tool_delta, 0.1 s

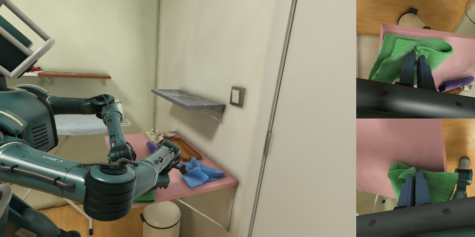R -72 458 687, -29 88 38, 31 46 -83, 4. L -154 457 659, 0 86 51, -45 -45 77, 7. Base. Camera 490, 2 26 97, 100 -7 0

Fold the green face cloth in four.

R501501499500500500515 L500500500500500500497 B500500500
